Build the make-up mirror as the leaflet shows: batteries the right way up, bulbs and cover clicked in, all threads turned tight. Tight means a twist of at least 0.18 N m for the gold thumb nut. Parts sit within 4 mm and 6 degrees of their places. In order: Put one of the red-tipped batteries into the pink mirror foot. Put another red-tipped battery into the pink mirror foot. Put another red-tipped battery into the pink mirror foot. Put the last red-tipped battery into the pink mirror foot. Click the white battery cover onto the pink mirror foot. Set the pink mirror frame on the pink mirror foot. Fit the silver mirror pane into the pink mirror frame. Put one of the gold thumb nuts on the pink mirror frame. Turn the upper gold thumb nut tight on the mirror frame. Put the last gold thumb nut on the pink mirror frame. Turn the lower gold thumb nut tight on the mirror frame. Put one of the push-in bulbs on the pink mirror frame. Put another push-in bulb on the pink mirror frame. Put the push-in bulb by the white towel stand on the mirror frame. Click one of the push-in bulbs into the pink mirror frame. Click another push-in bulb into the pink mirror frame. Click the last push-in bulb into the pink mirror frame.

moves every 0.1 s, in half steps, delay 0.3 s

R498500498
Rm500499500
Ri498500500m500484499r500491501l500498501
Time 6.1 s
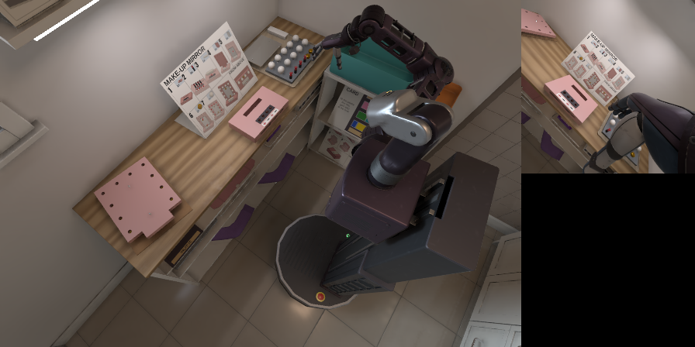C564 R548669442500600500414500551081t513490603i518589604m503590605r489590602l476588586e624655409

Ri496500500m500463488r500464495l502480506
Ri496500500m501454468r502447472l505455497
Ri497500500m502466463r502458456l506449473
Rl503469461
Rl502491469
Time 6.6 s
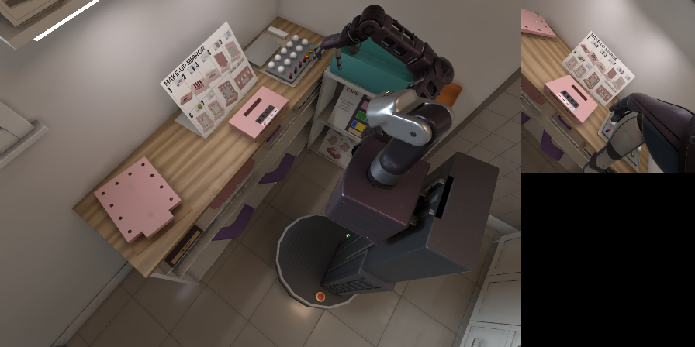C564 R548669442500600500414500551068t513490603i514589604m504551591r489551595l478564591e624655409

Rm500499495l500500489
Rt500501500i500499500m500500496r500501496l501501496
R498496498t500512501i500489501
R498494500t500515501i500485501
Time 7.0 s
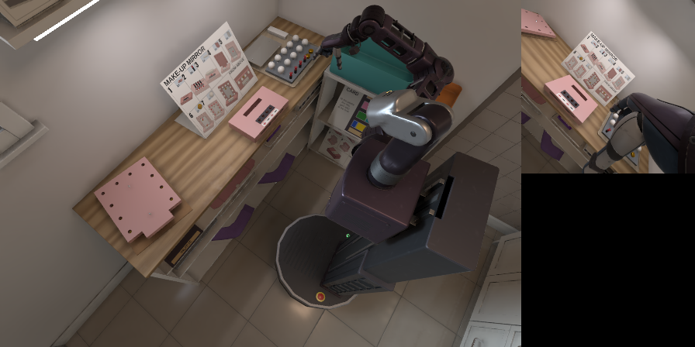C564 R548669442500600500414500551061t513489603i513589604m505536565r491533559l482532552e624655409

Rt500514501i500485501r500500499l500500499
Rt500512500i500487500
R498498498t500513500i500488500
Rt500512500i500489500
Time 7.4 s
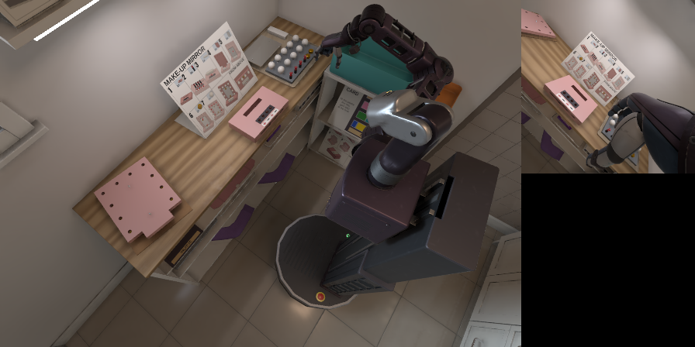C564 R548668442500600500414500551039t513504605i513574605m505537563r491534556l482533550e623655409

Rt500506499i500494499r500500499
Rt501520495i502480495m500500498r500500498l500500498
Rt500502500i500499500m500501500r501500500l500499500
Rt501512497i501488497m500500499r500500499l500500499
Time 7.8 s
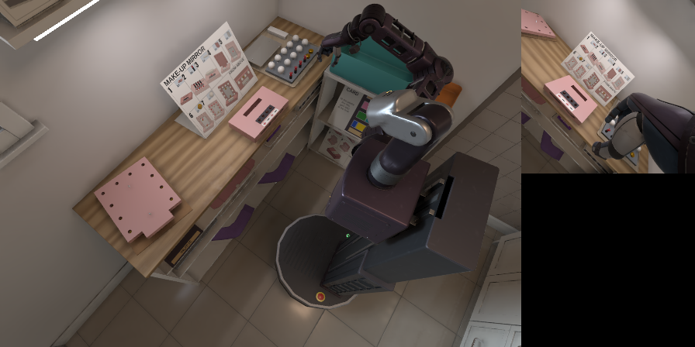C564 R548668442500600500414500551017t513518604i513559605m505536562r491534555l482533550e623655409

Rt500493502i499508502m500500501r500500501l500500501 B500499500
Rt499494501 B502493499
B505483497
B508471495
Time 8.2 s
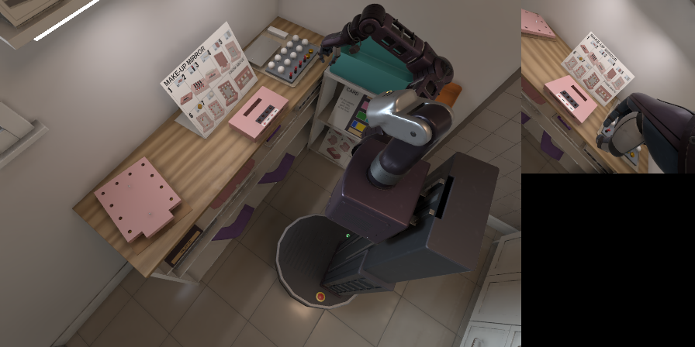C564 R548668442500600500414500551004t513527603i514550603m505537562r492534555l482533549e623655409

B511461494
B513454493
B514449492
B514448491
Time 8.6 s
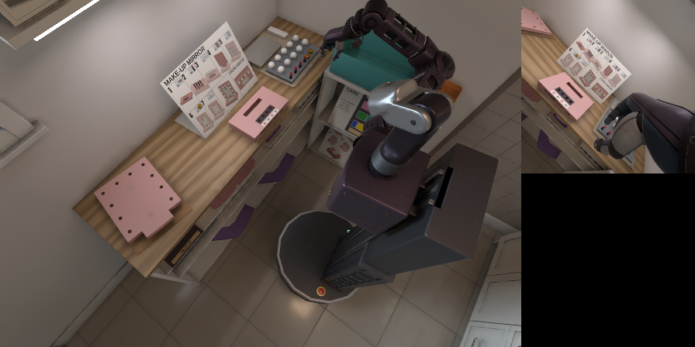C564 R553668453500600500414500552016t512520604i513559605m505537562r492534556l482533550e628655420

B513450492
B512454493
B511461494
B509469495
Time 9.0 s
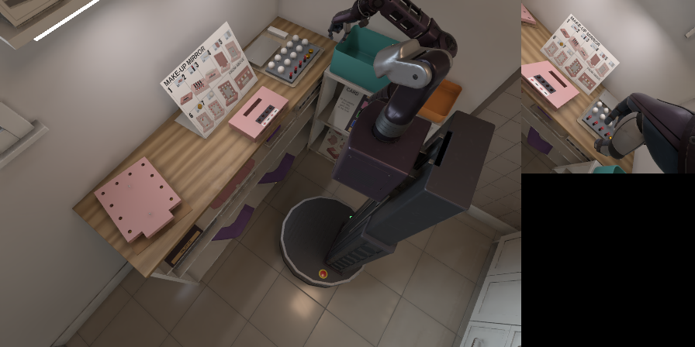C564 R563668477500600499416500554016t512519604i513559605m505537562r492534556l482533550e637655441

B506479496
B502491498
hold
hold
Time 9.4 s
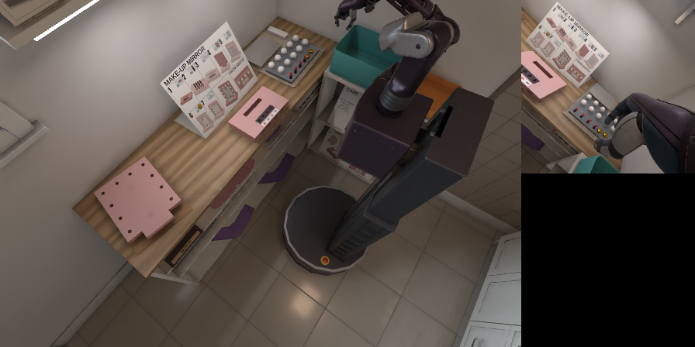C564 R569668491500600499417500555016t512519604i513559605m505537562r492534556l482533550e642655454

hold
hold
hold
hold
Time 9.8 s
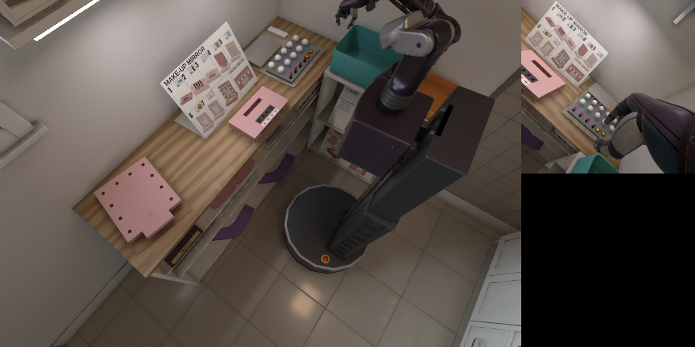C564 R569668490500600500417500555016t512519604i513559605m505537562r492534556l482533550e643655454

hold
hold
R498508500e500510500
R498526500e500526500
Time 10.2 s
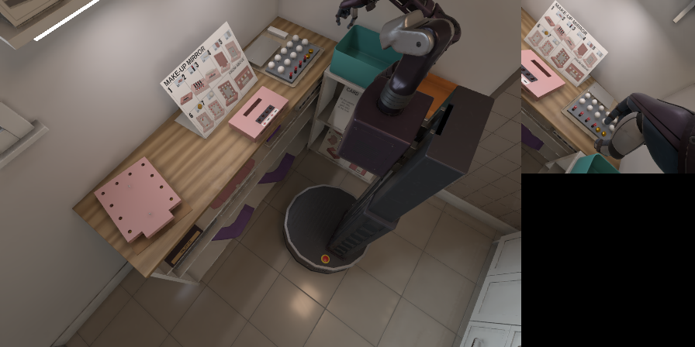C564 R569668491500600500417500555016t512519604i513559605m505537562r492534556l482533550e643655454

R498540498e500540500
R498544498e500546500
R498540498e500544500
R498528498e502530498
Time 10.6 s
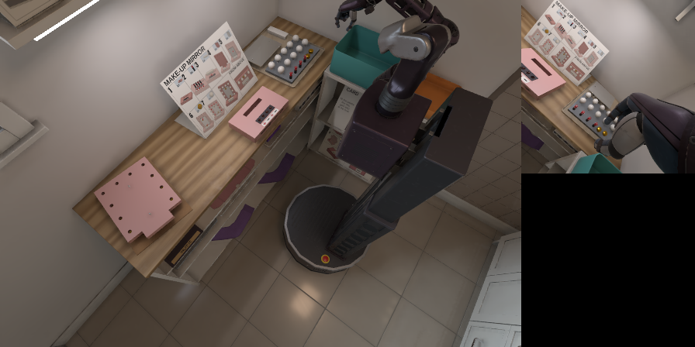C564 R569673491500600500417500555016t512519604i513559605m505537562r492534556l482533550e643660454

Re502512498
hold
hold
hold
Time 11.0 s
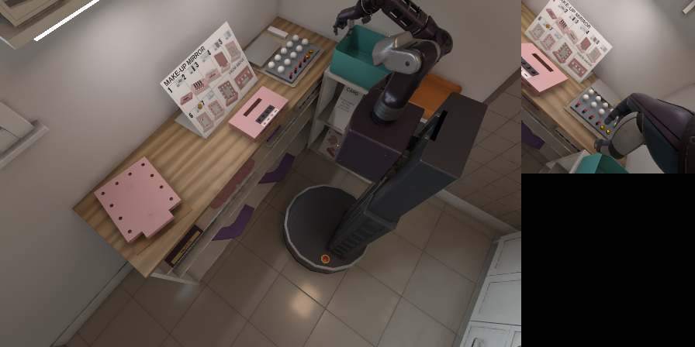C564 R569679491500600500417500555016t512519604i513559605m505537562r492534556l482533550e643666454

hold
R498502500
R496504502498500502500
R496508502496500504500e496510502
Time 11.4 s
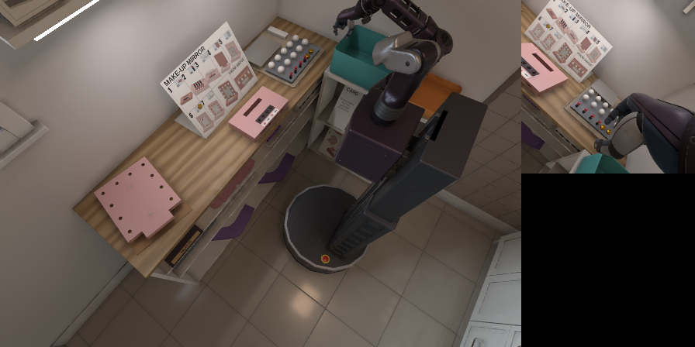C564 R569679491500600500417500555016t512519604i513559605m505537562r492534556l482533550e643666454

R494514503494500503500e494514503
R492520505492498505500e496516502
R489524507489498507500e496516502
R487528507487498509500e492522503
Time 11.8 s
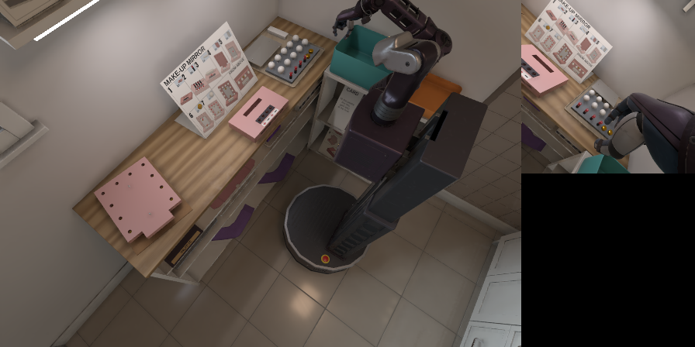C564 R569681491498600497417500555016t512519604i513559605m505537562r492534556l482533550e642668454

R485532509485498509500e490524505
R481536508483498509500e490522505
R477538508483498511500e485526507
R471542508485496513500e483530507
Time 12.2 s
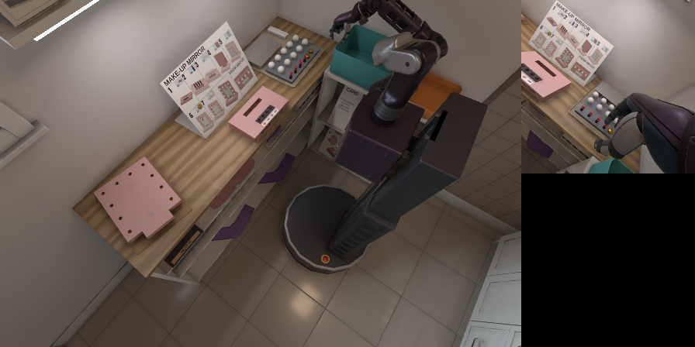C564 R566687493492599487416500554016t512519604i513559605m505537562r492534556l482533550e641672455

R467546507485496513500e479532508
R463546507483496511500e477528510
R459546507483496511500e473528512
R455548504485496511500e469528513
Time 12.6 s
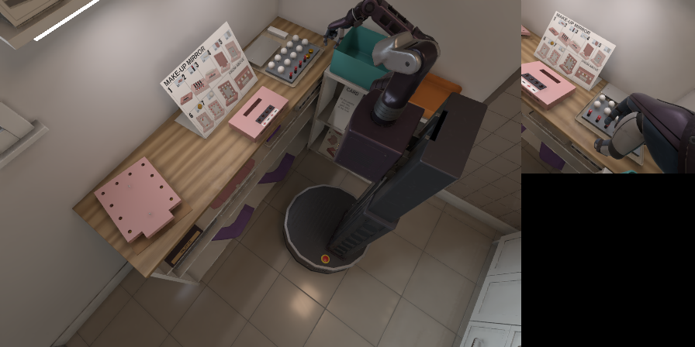C564 R561696495485596475414500552016t512519604i513559605m505537562r492534556l482533550e637677457

R454548502485496511500e467528513
R452548502487494509500e465524515
R450546502489494509500e462518517
R448542502489496507500
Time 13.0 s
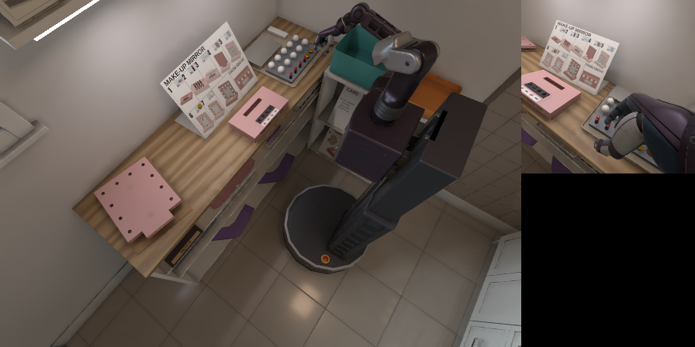C564 R551706496479590463413500549016t512519604i513559605m505537562r492534556l482533550e631682460

R448540502492496505500e458512517
R452536502496496504500e460508517
R454534502498496502500e463502515
R457528505498498502500e465498515
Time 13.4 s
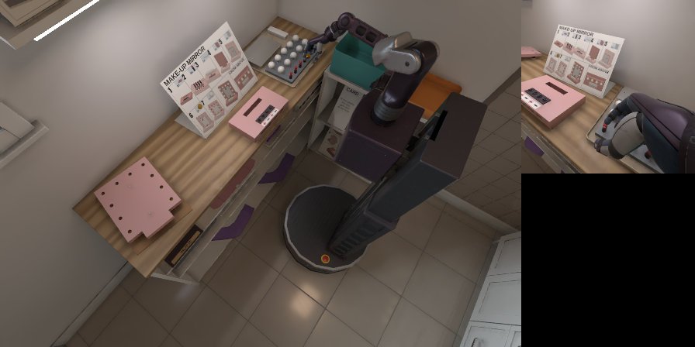C564 R541715496476586454411499545016t512519604i513559605m505537562r492534556l482533550e622685464

R463524507500498500500e467494515
R467522507502498498500e469492513
R471518510e471490512
R477516510504500498500e475490510
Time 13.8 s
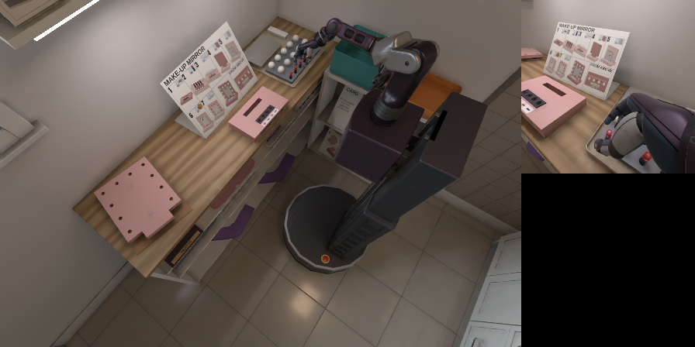C564 R532722498477585452409500542016t512519604i513559605m505537562r492534556l482533550e614685467

R481512510506500498500e479490510
R485508511506500497500e481490508
R489506511e483490507
R491504507504500498500e488492505
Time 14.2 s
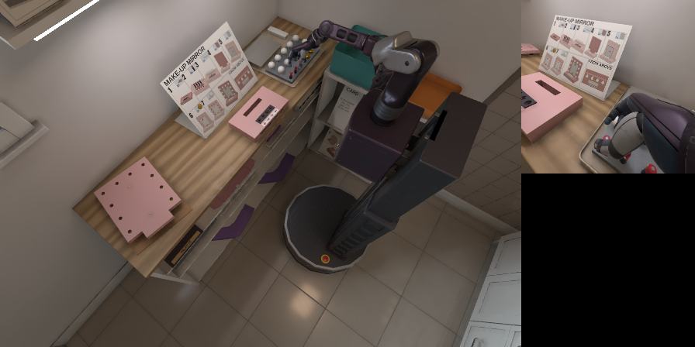C564 R527726500479586454409500542016t512519604i513559605m505537562r492534556l482533550e608683469

R494502505504500498500e490494505
R496500504e494494503
R498500502502500500500
hold
